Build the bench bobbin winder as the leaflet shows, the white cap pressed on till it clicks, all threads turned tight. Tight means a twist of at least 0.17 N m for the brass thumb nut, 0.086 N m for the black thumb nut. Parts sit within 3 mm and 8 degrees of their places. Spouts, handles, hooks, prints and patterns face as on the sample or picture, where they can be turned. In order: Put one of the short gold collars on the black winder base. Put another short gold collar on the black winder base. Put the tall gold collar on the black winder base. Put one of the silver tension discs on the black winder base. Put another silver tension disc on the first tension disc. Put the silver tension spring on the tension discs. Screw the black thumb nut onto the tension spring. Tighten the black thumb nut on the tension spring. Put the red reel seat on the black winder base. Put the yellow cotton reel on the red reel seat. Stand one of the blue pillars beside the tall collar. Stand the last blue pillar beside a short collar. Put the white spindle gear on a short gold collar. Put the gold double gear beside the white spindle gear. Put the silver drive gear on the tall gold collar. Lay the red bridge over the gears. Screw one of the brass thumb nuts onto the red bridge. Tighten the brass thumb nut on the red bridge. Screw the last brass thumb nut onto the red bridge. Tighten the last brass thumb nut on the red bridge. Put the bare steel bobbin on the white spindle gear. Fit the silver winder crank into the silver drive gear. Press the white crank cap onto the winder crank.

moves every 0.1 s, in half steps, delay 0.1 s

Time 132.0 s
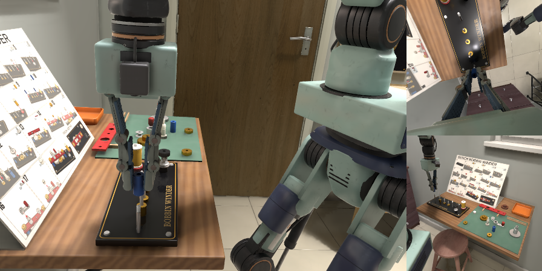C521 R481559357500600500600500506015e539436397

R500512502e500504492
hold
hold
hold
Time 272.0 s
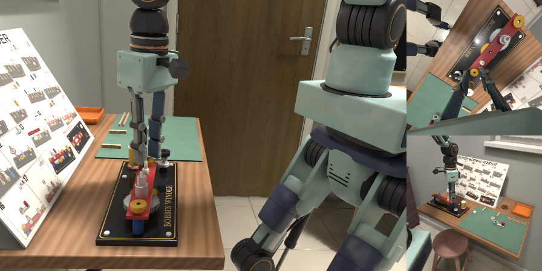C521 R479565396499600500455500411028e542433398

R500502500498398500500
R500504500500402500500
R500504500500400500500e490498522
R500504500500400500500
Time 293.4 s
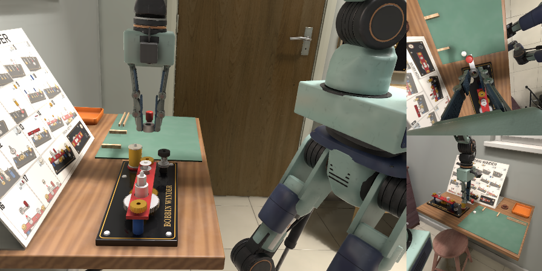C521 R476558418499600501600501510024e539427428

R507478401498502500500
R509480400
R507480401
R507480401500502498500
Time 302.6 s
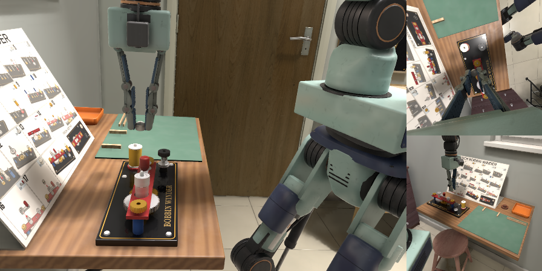C521 R476549391500600500600500506017e542426417

R515510411
R514520428
R510526449
R504524471
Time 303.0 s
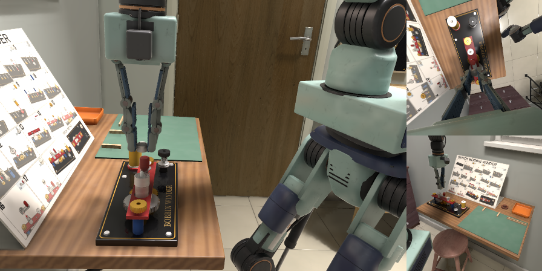C521 R480551373500600500600500506017e541430409

R500518488
R500510498
hold
hold
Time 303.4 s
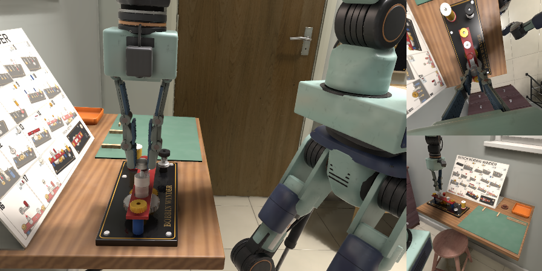C521 R480555368500600499600500506017e539432406

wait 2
R500502500
R500506500
R500510500
R500510500
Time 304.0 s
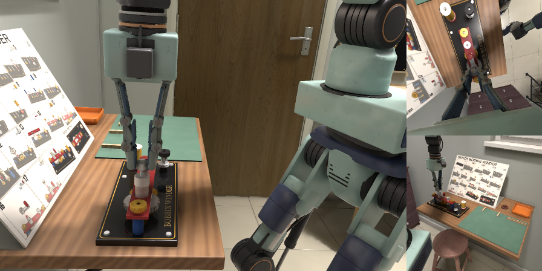C521 R480556368500600499600500506017e539432406

R500510500
R500508500
hold
R500502500
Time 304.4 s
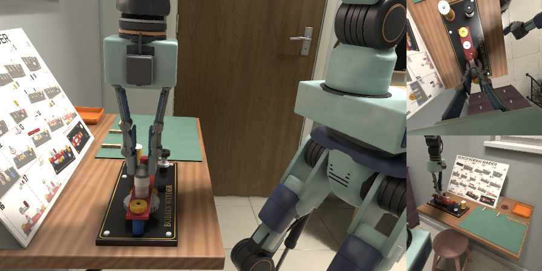C521 R480558368500600499600500506017e538433406

hold
hold
R500504500
R500510500
R500512500
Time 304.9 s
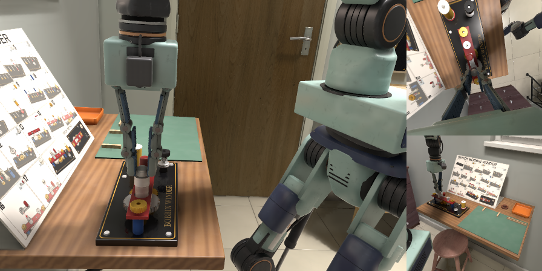C521 R480558368500600499600500506017e538433406

R500516500
R500518500
R500520502
hold
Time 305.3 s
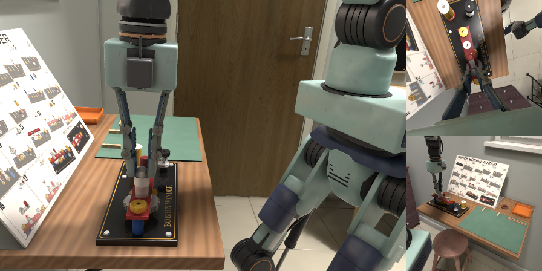C521 R480559368499600499600501506017e538433405

hold
hold
R500510500
R500504500
R500500500
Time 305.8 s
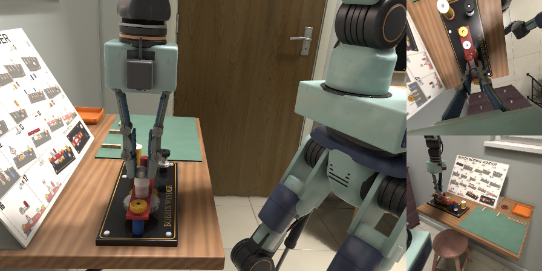C521 R480559368500600499600501506017e538433405

R500498500
R500496500
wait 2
R500486502500500500540
R500472502500500500540
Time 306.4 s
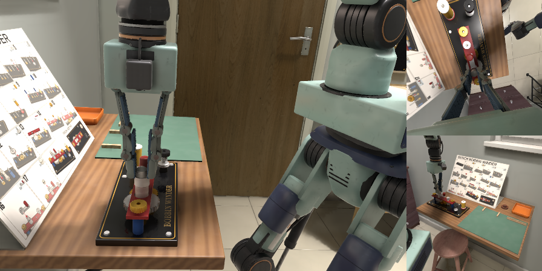C521 R480559368500600499600500506017e538433405

R500448500500500500540
R502438500500500500536
R500434500
R500432500
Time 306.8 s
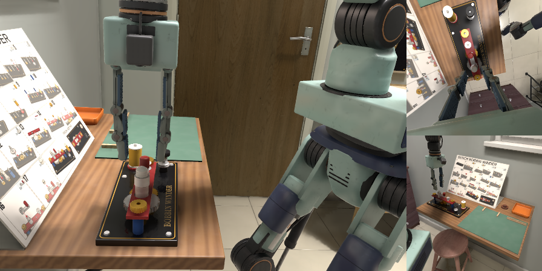C521 R480550368499600499600501506050e542429408

R500444500
R500464500
R500480500
R500490500
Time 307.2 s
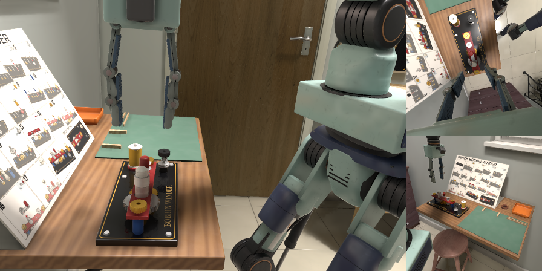C521 R480537369499600499600501506060e546426411

hold
hold
hold
hold
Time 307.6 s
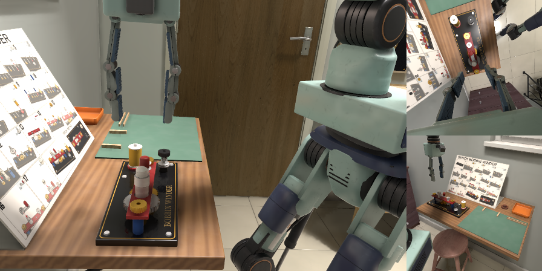C521 R480536369500600499600500506060e547426411

hold
hold
hold
hold
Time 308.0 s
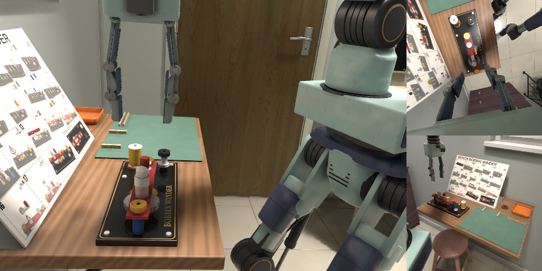C521 R480536369500600499600500506060e547426411

hold
hold
hold
hold
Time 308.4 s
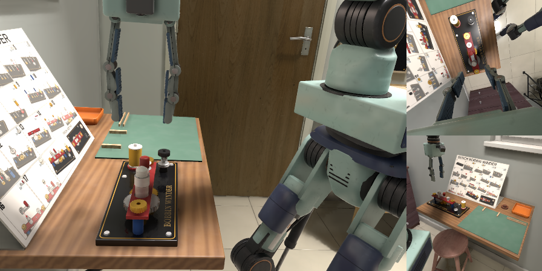C521 R480536369500600499600500506060e547426411

done
